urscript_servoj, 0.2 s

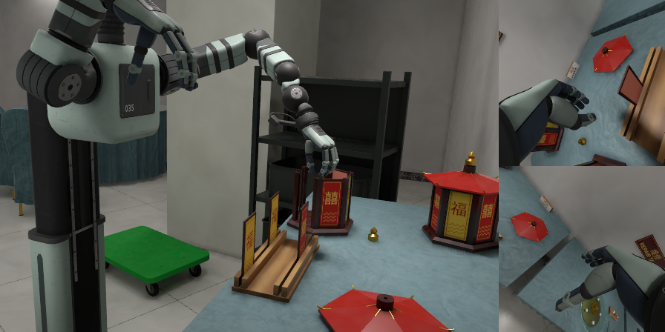R joints 157 -14 -68 113 -65 -22 -7, 428 -364 460, 0 0 -100, 100 0 0, 81, tips 13 -10 103, 18 89 104, 3 90 105, -11 90 102. L joints 121 43 48 108 34 8 -53, 546 179 228, 1 0 -100, -91 41 -1, 19, tips 13 -23 105, 18 -55 105, 3 -56 105, -11 -56 102. Torso joints 836. Base. Camera 783 -919 487, -35 91 -22, 93 37 4
servoj([2.7438, -0.2456, -1.1801, 1.9650, -1.1414, -0.3760, -0.1294]) # right
rq_move(0) # right
set_thumb([0.013, -0.010, 0.103]) # right
set_index([0.018, 0.089, 0.104]) # right
set_middle([0.003, 0.090, 0.105]) # right
set_ring([-0.011, 0.090, 0.102]) # right
servoj([2.1047, 0.7500, 0.8393, 1.8763, 0.6016, 0.1442, -0.9178]) # left
rq_move(194) # left
set_thumb([0.013, -0.023, 0.105]) # left
set_index([0.018, -0.055, 0.105]) # left
set_middle([0.003, -0.056, 0.105]) # left
set_ring([-0.011, -0.056, 0.102]) # left
set_torso([0.836])
set_base([0.000, 0.000, 0.0000])

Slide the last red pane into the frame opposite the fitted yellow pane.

servoj([2.7440, -0.2449, -1.1811, 1.9677, -1.1416, -0.3751, -0.1324]) # right
servoj([2.0525, 0.4878, 0.9173, 1.8960, 0.8111, 0.3566, -0.3851]) # left
rq_move(193) # left
set_index([0.018, -0.054, 0.105]) # left
set_base([0.000, 0.000, -0.0001])
